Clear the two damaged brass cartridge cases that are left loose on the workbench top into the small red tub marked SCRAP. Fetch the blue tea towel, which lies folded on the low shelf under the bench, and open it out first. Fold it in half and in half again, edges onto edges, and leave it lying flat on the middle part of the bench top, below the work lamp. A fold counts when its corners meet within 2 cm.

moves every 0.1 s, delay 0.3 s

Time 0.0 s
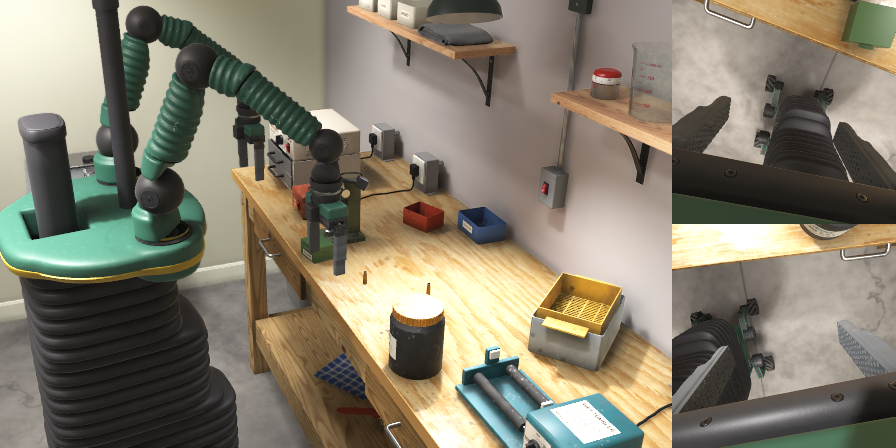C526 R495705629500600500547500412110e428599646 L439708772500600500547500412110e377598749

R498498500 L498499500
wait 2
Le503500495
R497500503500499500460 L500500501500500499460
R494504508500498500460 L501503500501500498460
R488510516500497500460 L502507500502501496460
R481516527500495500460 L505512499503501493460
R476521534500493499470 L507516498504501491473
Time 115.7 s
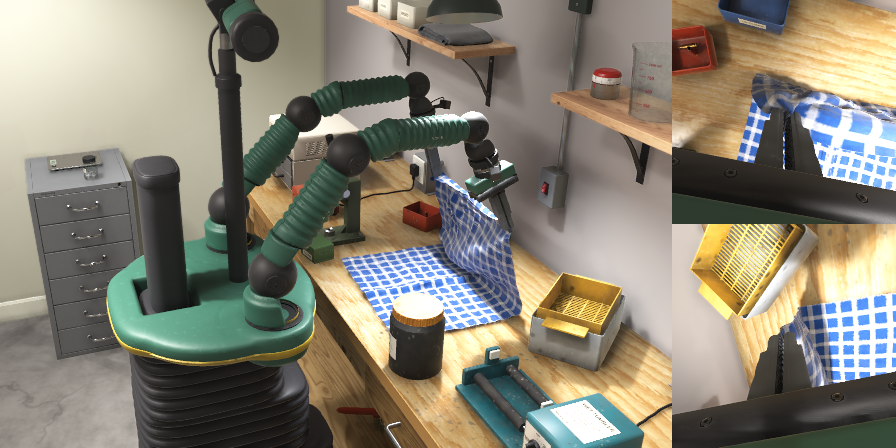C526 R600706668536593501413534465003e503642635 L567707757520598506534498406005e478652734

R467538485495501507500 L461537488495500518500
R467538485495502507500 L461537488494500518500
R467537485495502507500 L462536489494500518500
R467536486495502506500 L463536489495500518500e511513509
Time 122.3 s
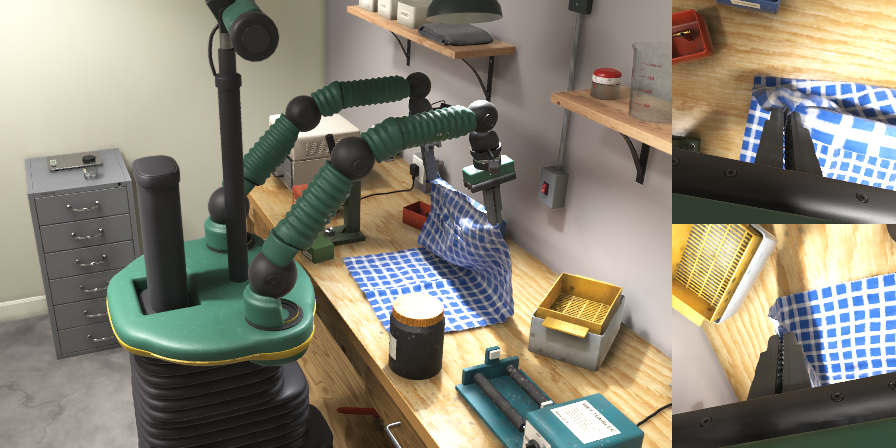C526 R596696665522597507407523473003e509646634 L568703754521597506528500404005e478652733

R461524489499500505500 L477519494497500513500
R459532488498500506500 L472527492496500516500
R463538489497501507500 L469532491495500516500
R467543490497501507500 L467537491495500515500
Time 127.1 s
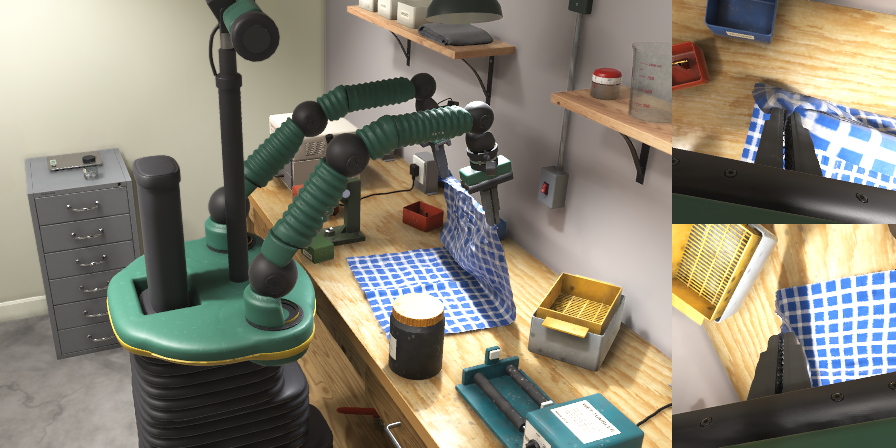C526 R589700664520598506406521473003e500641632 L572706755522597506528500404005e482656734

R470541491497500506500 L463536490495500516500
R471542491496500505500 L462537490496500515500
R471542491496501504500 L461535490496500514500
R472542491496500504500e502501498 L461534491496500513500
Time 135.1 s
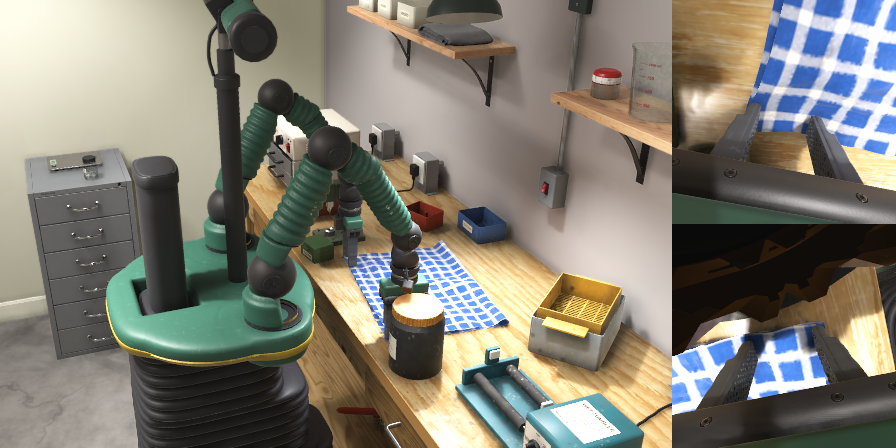C526 R541768652500600500403500477060e496639631 L510768750500600501523501403045e460640734

L500489499
hold
L500499500
hold
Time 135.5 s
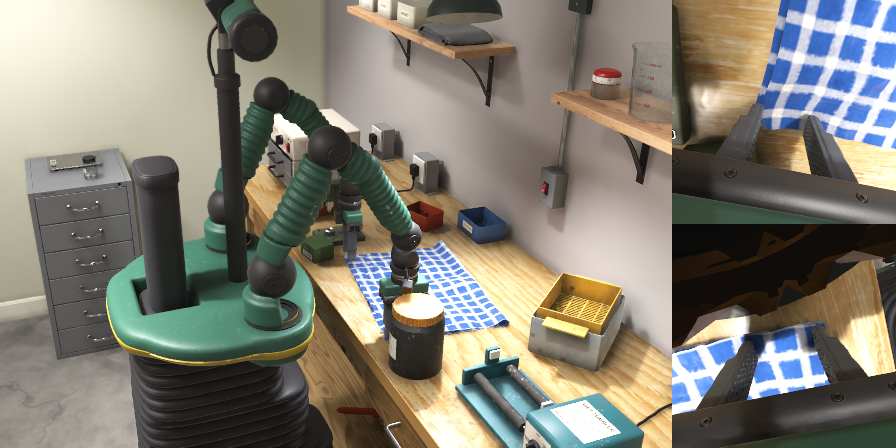C526 R541768652500600500403500477060e496639631 L510762750500600500523500403045e457639732

hold
hold
L499499499
hold
hold
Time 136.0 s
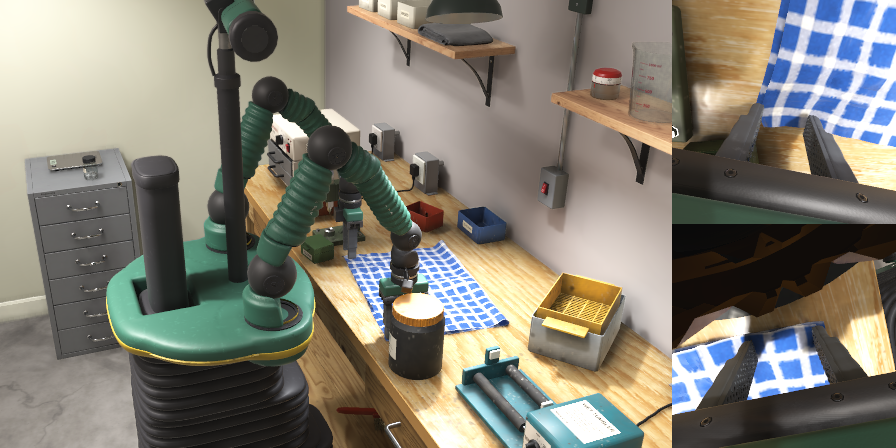C526 R541768652500600500403500477060e496639631 L510762750500600500523500403045e457639732

hold
R499494503500500500490 L498501492
R499487505500500500490 L498502486
R499488504500500500490e496498495 L498501489
Re502500492
R500497501500500500492
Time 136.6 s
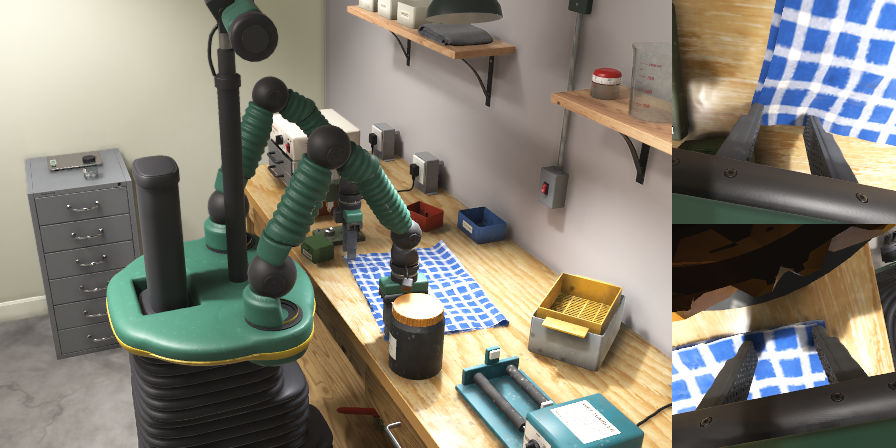C526 R541766653500600500403500477050e494638631 L509763747500600500523501403045e457638731

R503484510500498500500 L499503498
R507469520500494499500 L498507496
R513470527499489497500 L498508499
R518482529499484496500 L498508503
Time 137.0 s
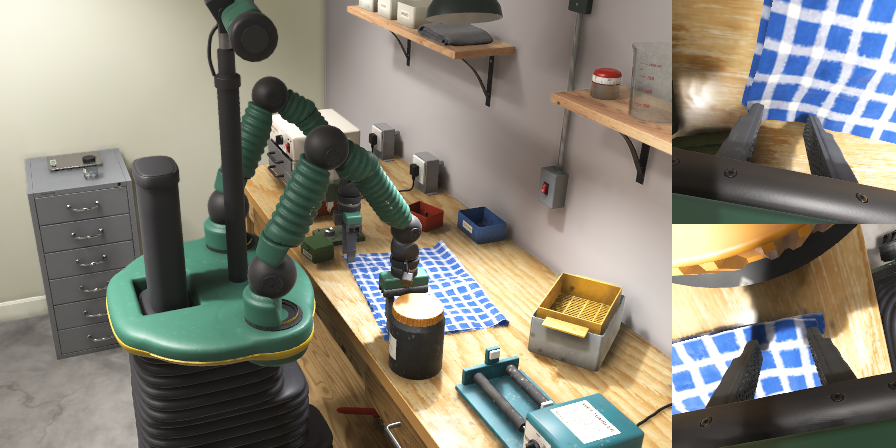C526 R541762655500600500403500476042e493637629 L509764746500600500523501403045e457638731

R522492528499482496500 L499508505
R523495527499482496500 L500506505
R522496527498481496500 L500502503
R521495527498481496500 L499502502
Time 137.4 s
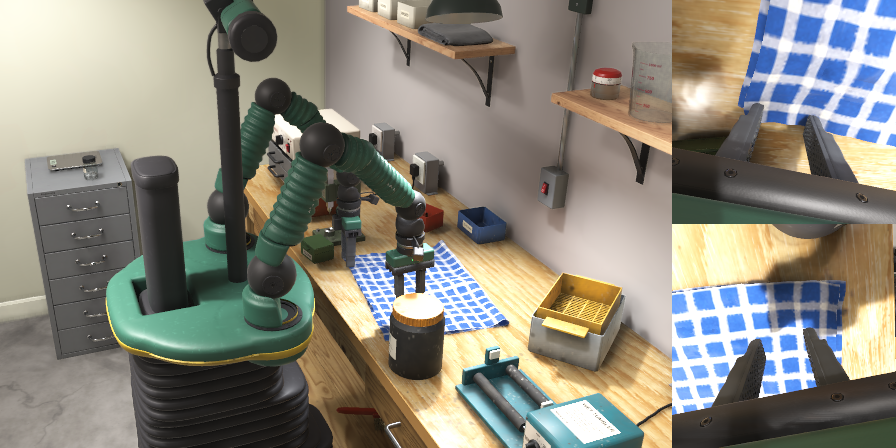C526 R549754667505600499410504456042e494638632 L509768746500600500523500403045e460640732

R522495528499482495500 L499502502
R522495528499482495500e517510506 L499501502
R521496528499481495500e517511506 L499499504499500500500
R521496528499482495500 L500496507
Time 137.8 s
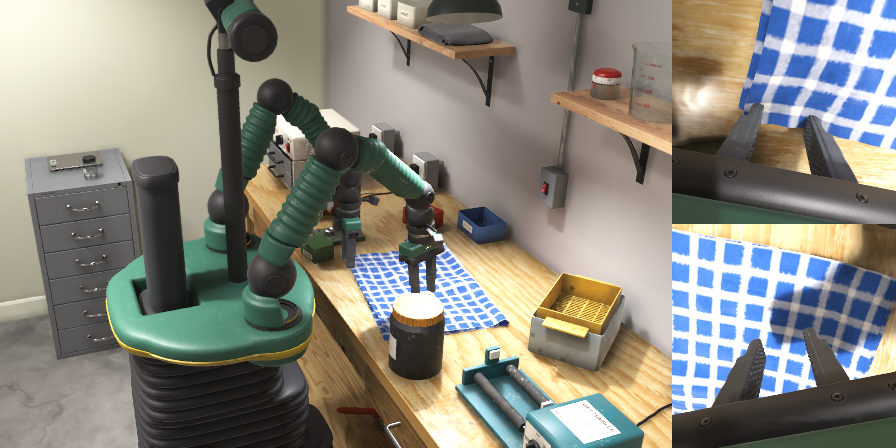C526 R558752678511599498426507434042e501642636 L509768747500600500523500403045e460640733

R519496530499482495500 L500491509498500500500
R518496531499482495500 L500487511498501499500
R517497532499482495500 L500488510498501499500
R515497533499482494500 L500490507
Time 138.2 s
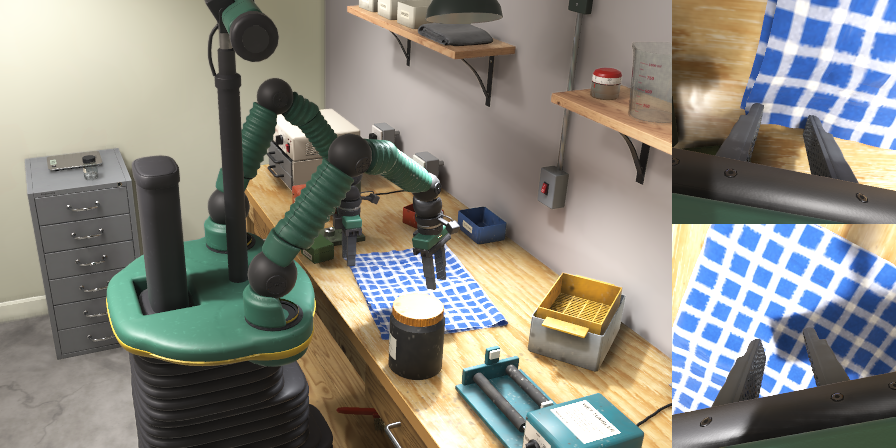C526 R567751691517599500447509416042e508647640 L509766750500600498523499403045e459640734

R514498535499482494500 L500494503499500500500
R512499537498482493500 Le499501505
R510500539498483493500
R507500541499483493500
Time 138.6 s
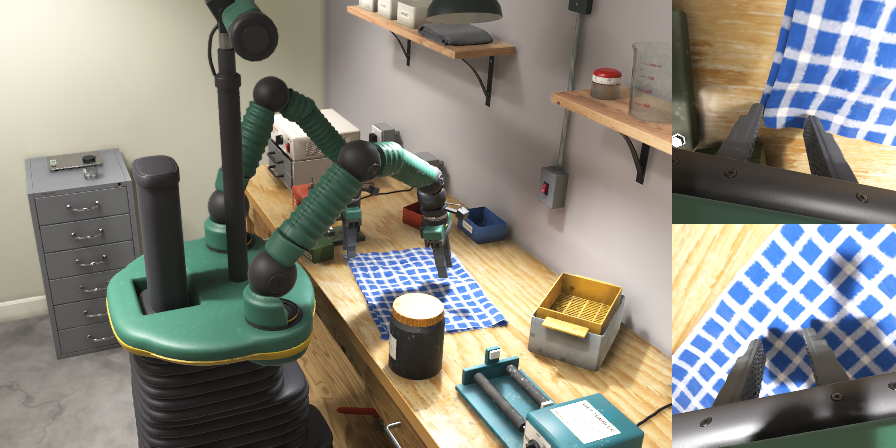C526 R575750705524597503472510405042e513653647 L510763753501600496522496402045e457639735

R505501543499483492500
R504502545498483492500
R501503547498483491500
R499504550499483491500
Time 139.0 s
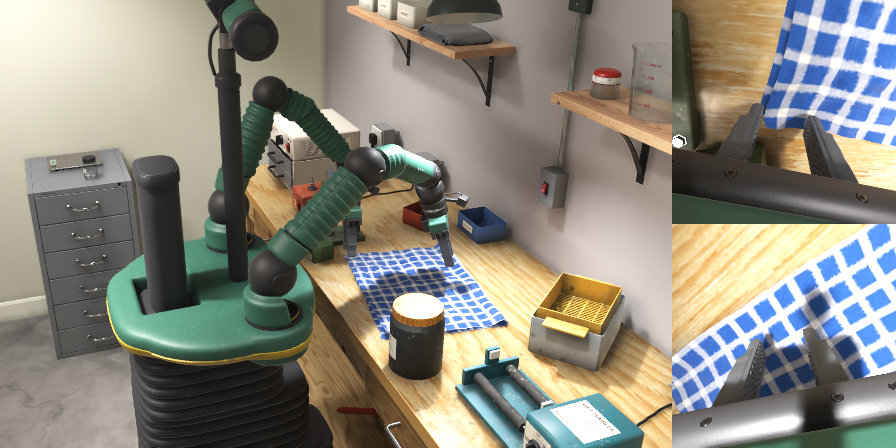C526 R578751720531595507495509401042e515658654 L510763753501600496522496402045e457639736

R498504552499483491500
R497504553499484490500
R497504552499484490500
R497504550499484491500
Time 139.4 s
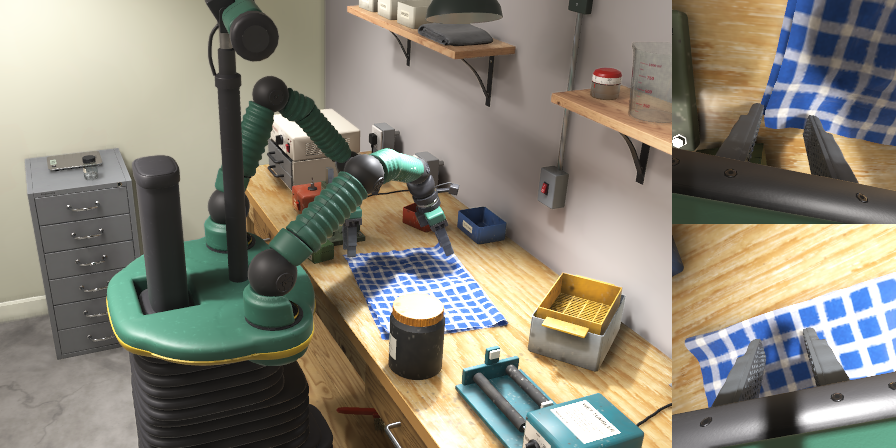C526 R579753744540591513524504403042e515670669 L510763753501600496522496402045e457639736

R497503540499487493500 L499498499
R498501527500491495500e497528515
R499499512
R500499502501499498500
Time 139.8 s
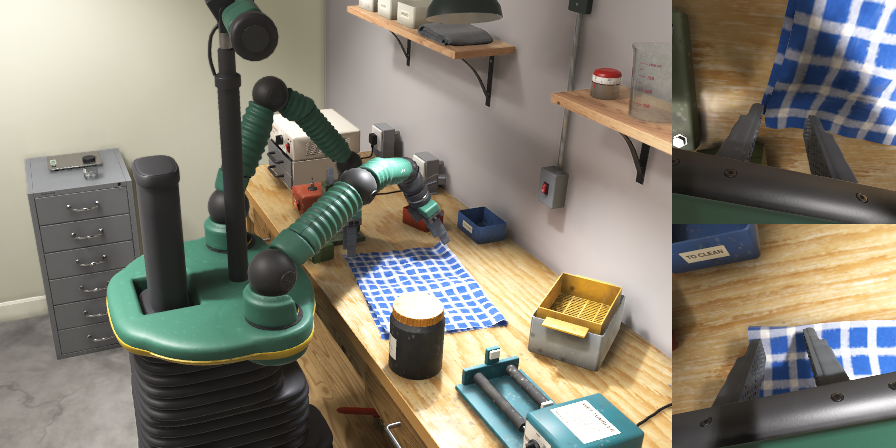C526 R578756765547586520544497410042e511684682 L510763753501600496522496402045e457639736

R500498499
hold
hold
hold
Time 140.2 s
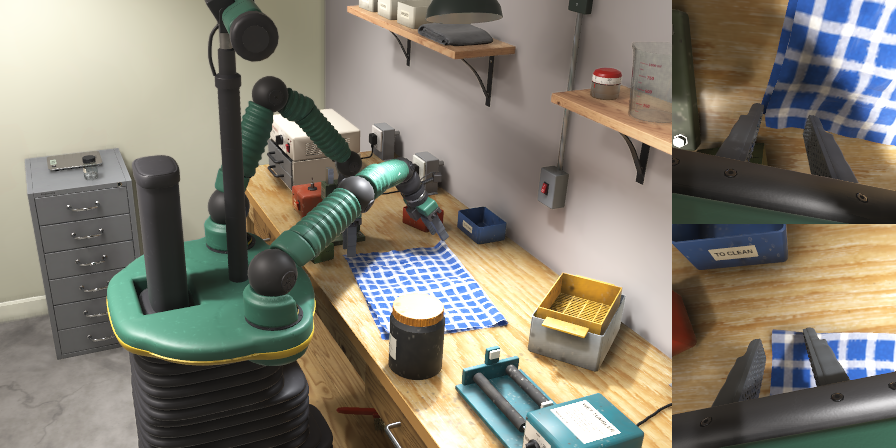C526 R578756769549584522548496412042e511687683 L510763753501600496522496402045e456639736

hold
R499498497
R499498496 L500498498
hold
hold
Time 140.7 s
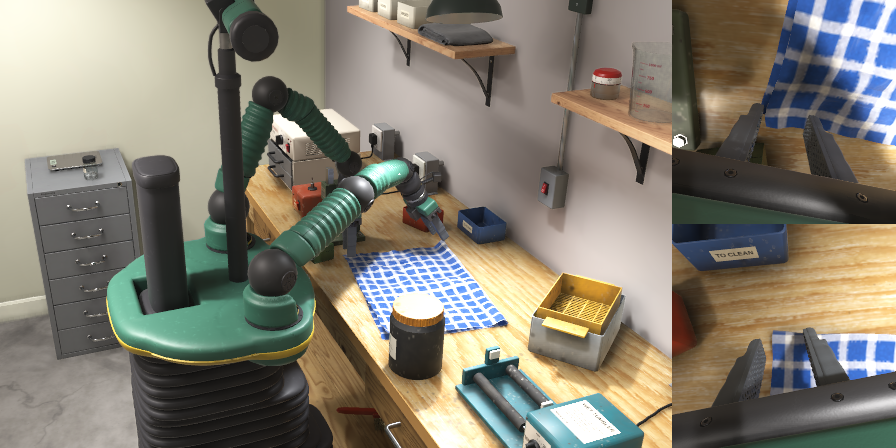C526 R578756768549584523548496412042e511687683 L510763753501600496522496402045e456639736

hold
R499502499 L498501500500501500500
R499506500500501500500 L497503501
R499512500501502499500 L497505503500502500500
R498515500501502499500 L497506503
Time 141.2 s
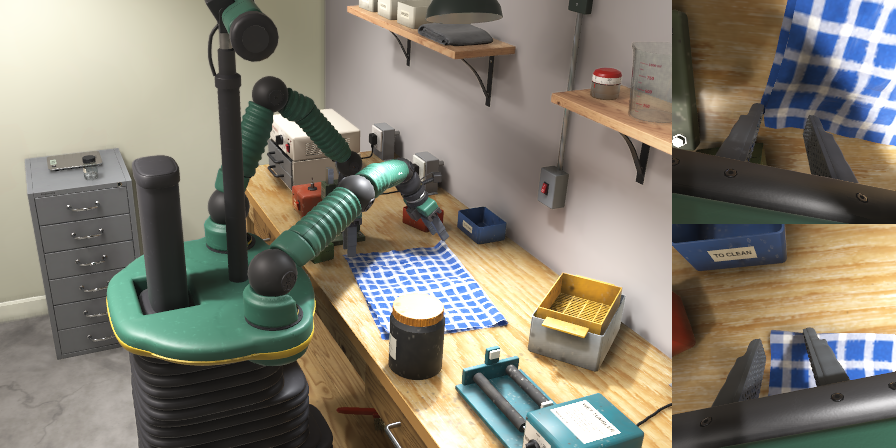C526 R578756768549584523548496412042e511687683 L510763753501600496522496402045e457640736

R499516499e503511501 L498507502
R499515499500501499500e503513501 L498508500501501500500
R500513498 L499507499
R499509498500500500489 L500504498500500500490
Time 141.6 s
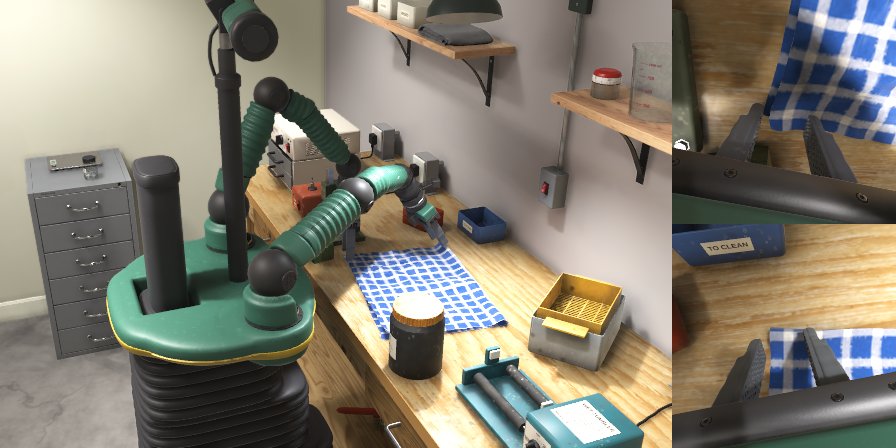C526 R578762769550584522546496411042e511690684 L509766755501600496520496402045e458641738

R499504496 L500501496
R499501494500500500490 L501501494500500500484
R500501493500500500490 L501501493
R501501493500500501490 L501501494500500500490
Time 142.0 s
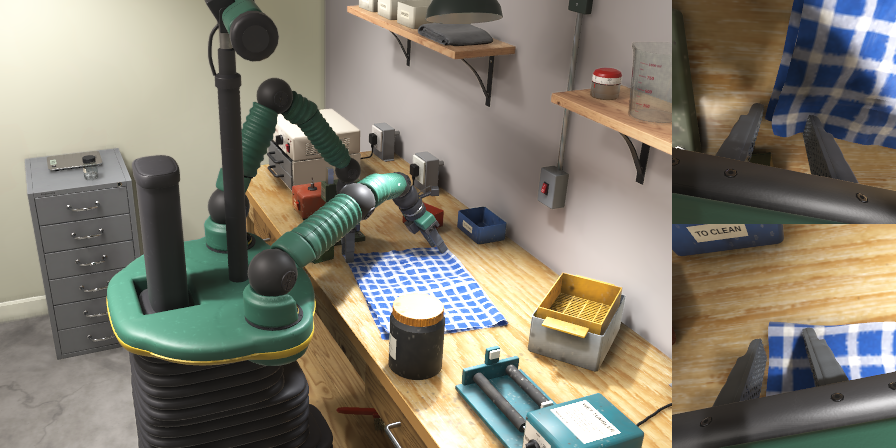C526 R578767769551583521545496411031e512692684 L509768755501600496519496402035e459641738

R501501493500500501490 L501501492500500500490
R501501493500500501493 L500501493500500500493
R501501492500500500494 L500501492500500500494
R501501492 L501500493
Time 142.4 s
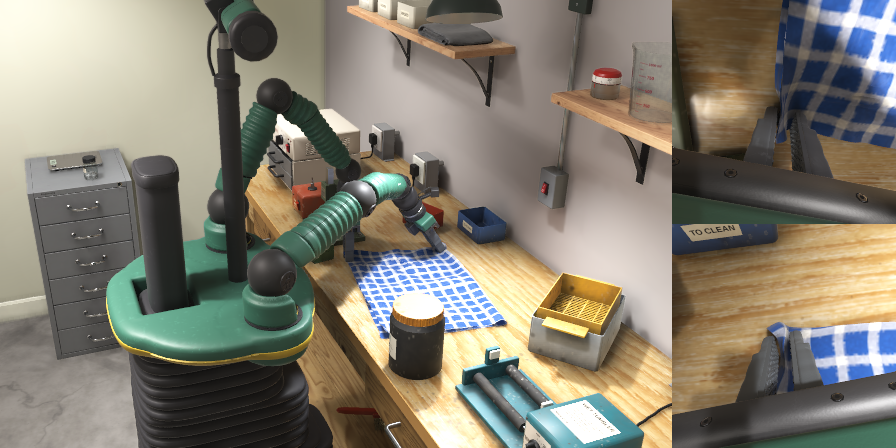C526 R578766766551583522545496411012e513689682 L509768752501600496519496402013e459641737

R501500493 L501499494
R501499495 L501498495
R501497496 L500497496
R501495497 L500495497500500500495
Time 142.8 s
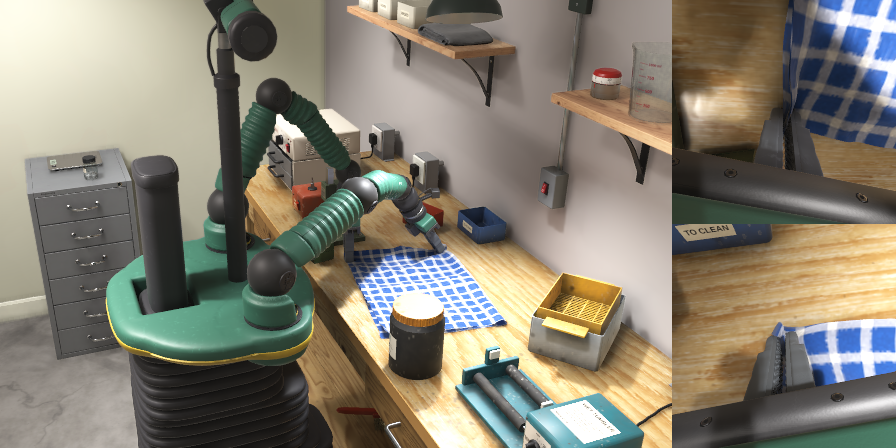C526 R578766764551583522545496411006e514686680 L509768750501600496519496402005e459641736

R500493497 L500492498
R500489497 L500488498
R500484497 L499482498
R499480497500500500490 L499478497
